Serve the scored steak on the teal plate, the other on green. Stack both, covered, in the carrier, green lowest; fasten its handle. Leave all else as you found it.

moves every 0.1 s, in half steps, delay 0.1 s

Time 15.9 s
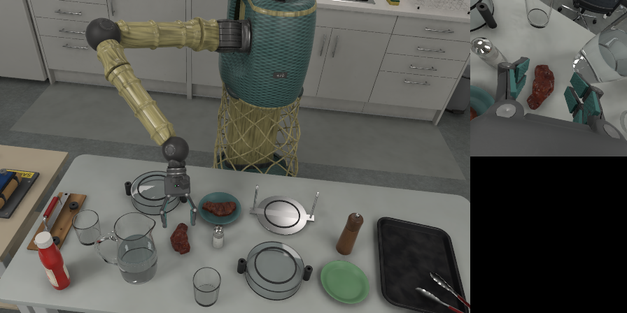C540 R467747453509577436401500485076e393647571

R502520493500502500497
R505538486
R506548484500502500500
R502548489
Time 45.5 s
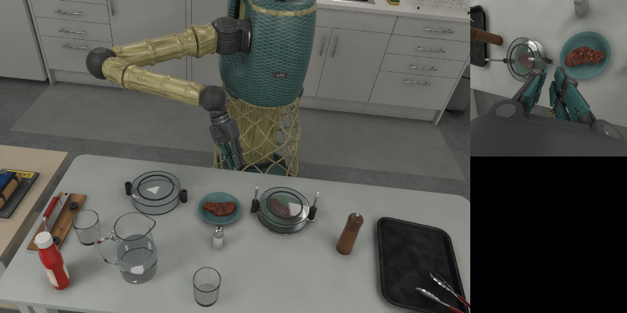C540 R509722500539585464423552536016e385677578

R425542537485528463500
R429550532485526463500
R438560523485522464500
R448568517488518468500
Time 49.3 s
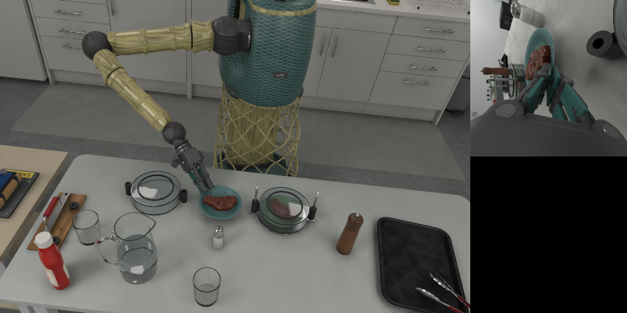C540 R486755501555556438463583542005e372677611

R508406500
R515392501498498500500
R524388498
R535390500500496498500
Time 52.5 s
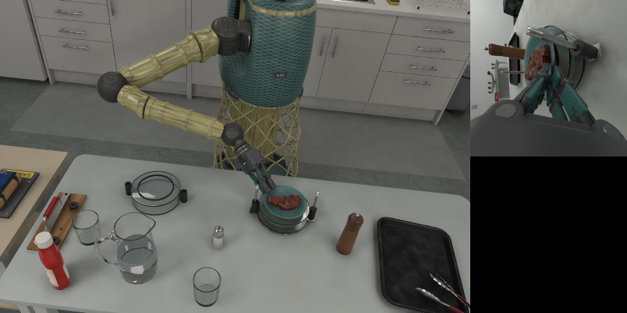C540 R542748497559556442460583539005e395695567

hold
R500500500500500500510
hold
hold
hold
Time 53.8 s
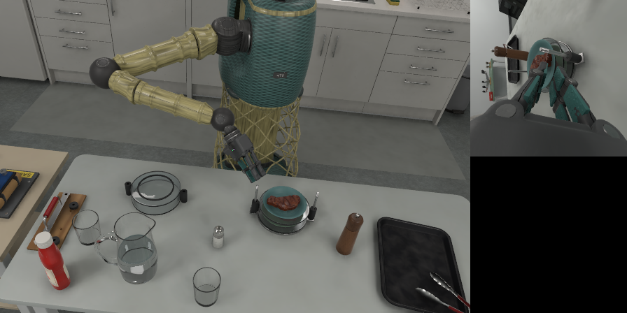C540 R529736500555563444452578540016e387685577

R409470446518482549540e503452489
R397476449521480554540e506462484
R389480457523476554540e508470484
R383488475525474554535
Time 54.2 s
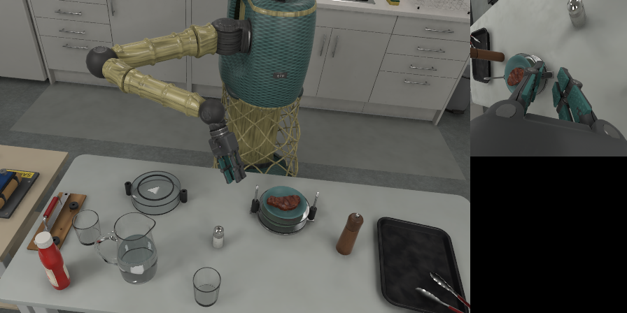C540 R508729489535584460424551540039e386675576

R378494490527474553500
R380506513529474551500
R384518532532474548500
R399536543531476542500e499504502
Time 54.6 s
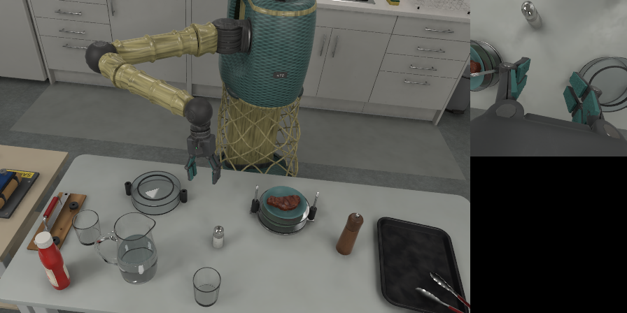C540 R482728488506598483405511528074e387670576

R421552546527480535500
R451558535518488522500
R478552518509494510500
R494532508
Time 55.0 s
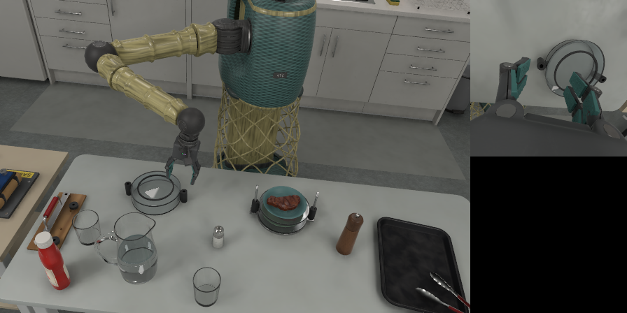C540 R464738497485599501402485513074e386671578

R500510502
hold
hold
R500516500
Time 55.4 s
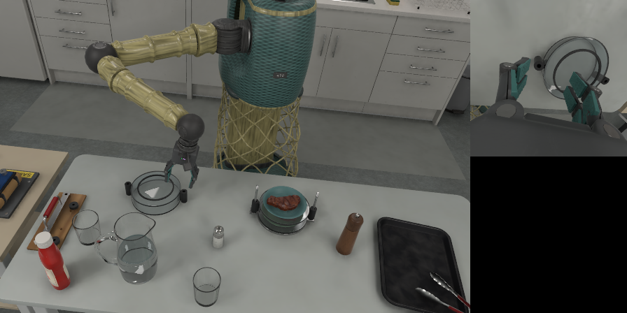C540 R464742498483599502402483512074e386672578

R500534500500500502500
R500544500
R500544500
R500538502
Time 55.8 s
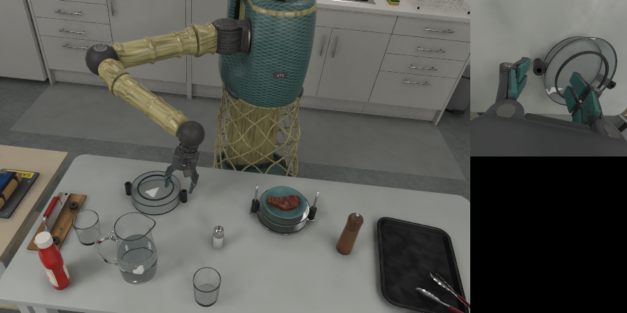C540 R463750498482598503402482512074e386673577

R500530502
R502520500
R502512500
hold
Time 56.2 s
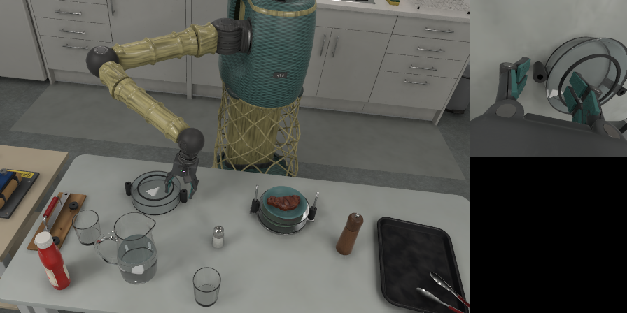C540 R463756497482598502402482512074e387675576

hold
R500498500500500500460
R500498500500500500460
R502498501500500500460
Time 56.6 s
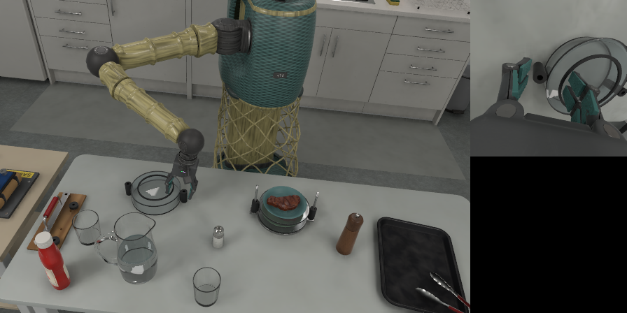C540 R463756498482598502402482512063e387675576

R502504501500500500490
R500502500500500500490
R500486500500500500490e497504505
R500470500
R500460502
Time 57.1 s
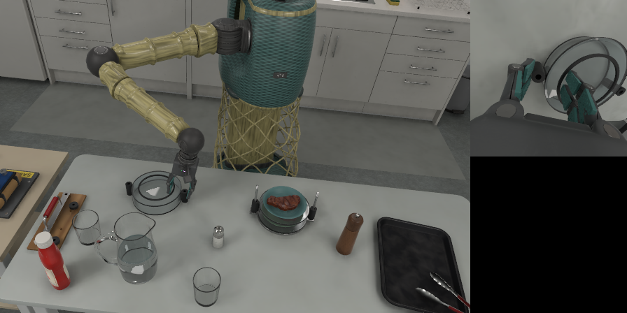C540 R463755497482598502402482512059e387675576

R502458501
R502472501
hold
hold
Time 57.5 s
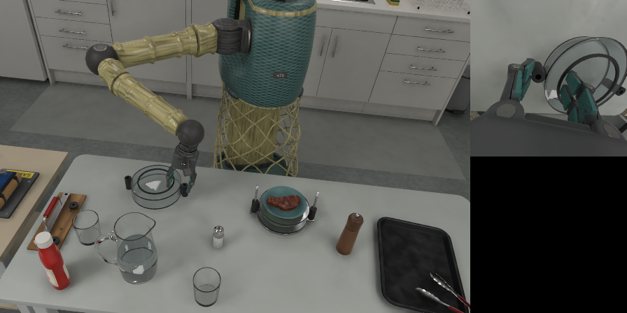C540 R463747498483598502402483512059e386673577

R508468498500496502500
R516436498500486502500
R536416495500454502500
R554414493500422502500e513482478
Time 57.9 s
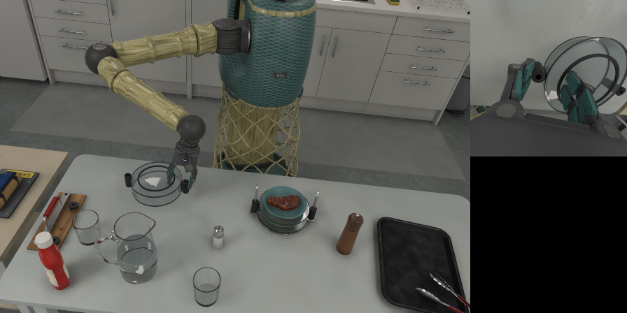C540 R465741497483598502402482507059e386671577

R566422490500404502500
R569432489500398502500
R573438488500396502500
R576442490500396500500e520486472
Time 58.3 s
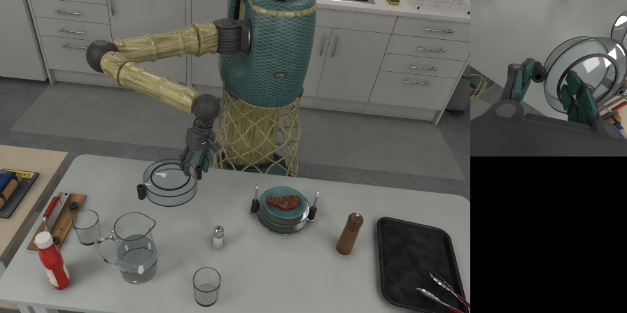C540 R478724495485598490421482442059e390667572

R578446489500396500500e523488470
R579450487500396500500e525484467
R581452486500396502500e530484462
R584452488500396500500e535486459
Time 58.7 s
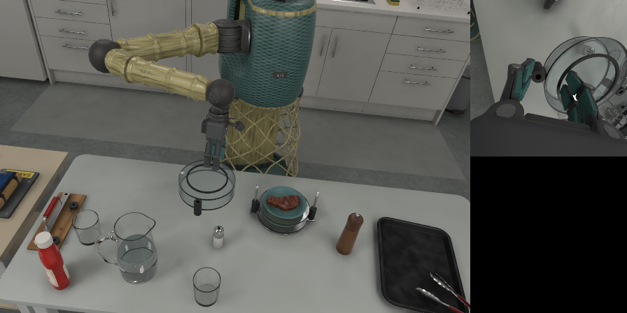C540 R495712492498599483488483402059e395663565

R584454490500396500500e535486459
R585458487498396500500e544488452
R587464487498396499500e551490448
R589474487500398498500e559492445
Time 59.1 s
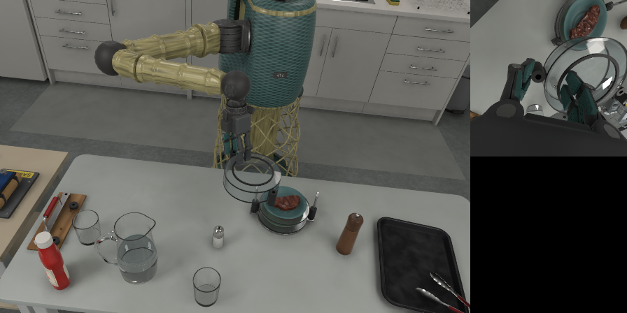C540 R514702489510599487563484424059e404660554

R585490487500412498500e557500447
R578512489498432500500e554510452
R552532494498460499500
R526542498500482498500
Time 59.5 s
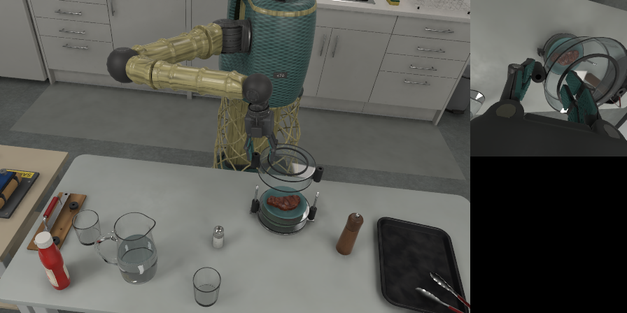C540 R532700486516599497597484481059e417660542

R506528501
R502508501
hold
R502498501
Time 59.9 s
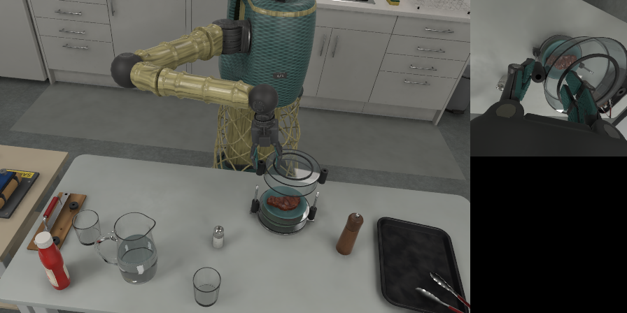C540 R535706486517599498598483489059e419662540

R500502500500500498500
R498522500499500496500
R499540502
R499548502
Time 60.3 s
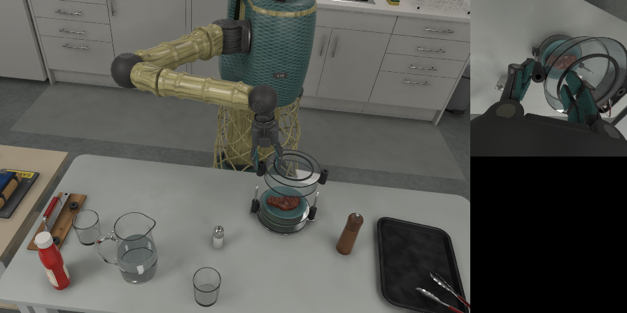C540 R536708486517598498598483489059e419663540

R500544502500500498500
R500536502
R500526502
R500518502500500498500
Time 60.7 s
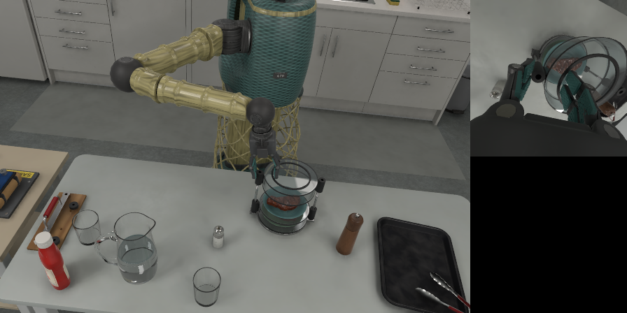C540 R535719486518598498598482489059e418667541

R500516500e495514503
R500508500e500516500
Re500508500
hold
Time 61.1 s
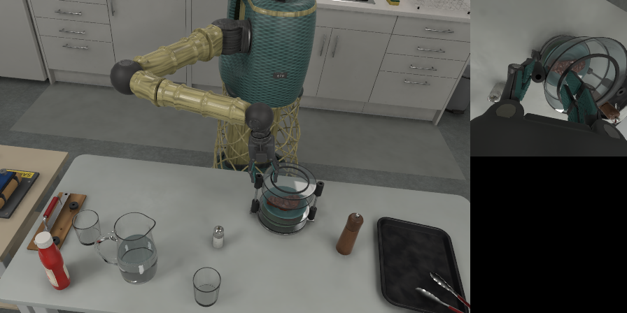C540 R535722486518598498598482489059e417669541

hold
R500512502
R500526500
R500540500500500498500
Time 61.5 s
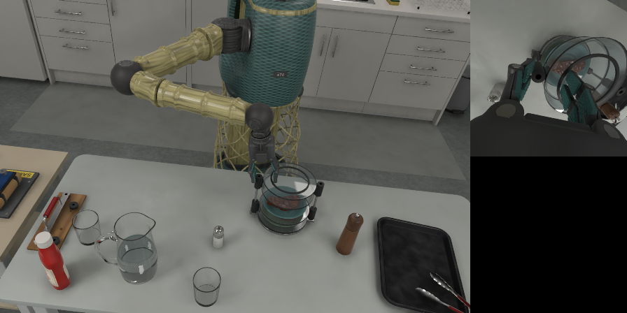C540 R535723486518598498598482489059e417670541

R502548500
R502550501
R500548502
R500540500
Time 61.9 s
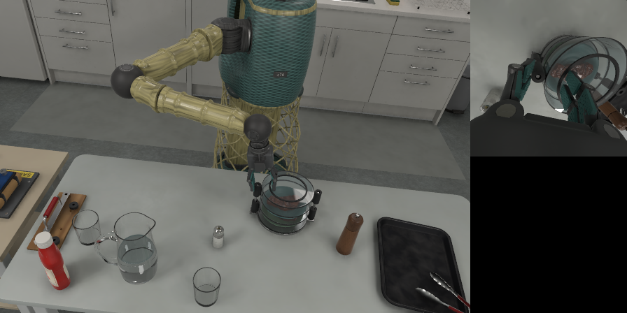C540 R535734486518598498598481489059e417673541

R500526500
hold
R502500501
hold
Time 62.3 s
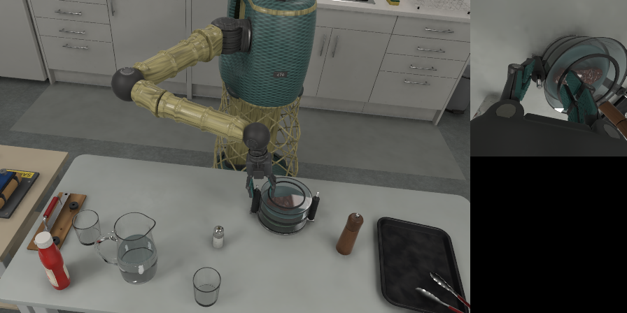C540 R535740486518598498598481489059e417676541

hold
R500500500500500500512
hold
hold
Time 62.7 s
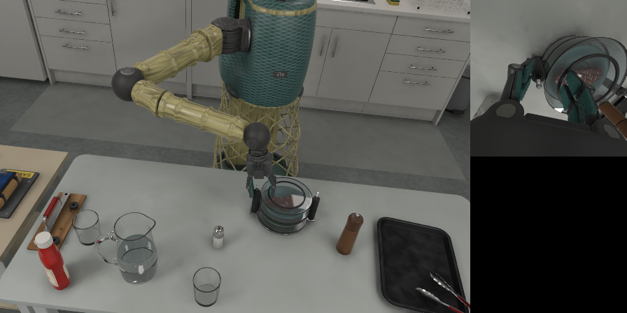C540 R535740486518598498598482489062e418676541

hold
R500496502
R500472502e500496500
R500446500
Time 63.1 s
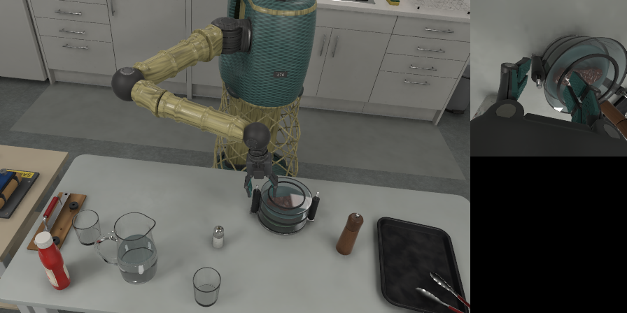C540 R535740486518598498598482489072e417676541

R495430495498510499500
R487428489493526496500
R472452480486546493500
R460476473482560492500e464496531
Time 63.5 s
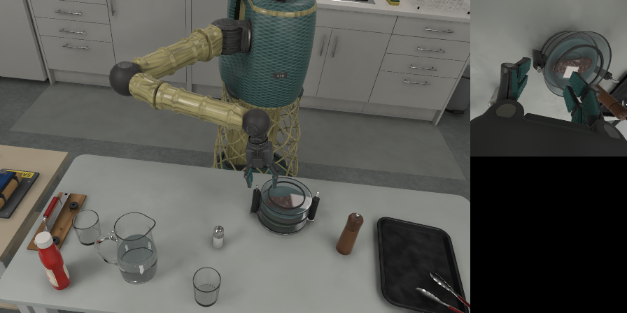C540 R534726485519598493596480480071e415670543

R455486468482568492500
R457488467479570491500
R457486467479570491500
R456488470479570491500
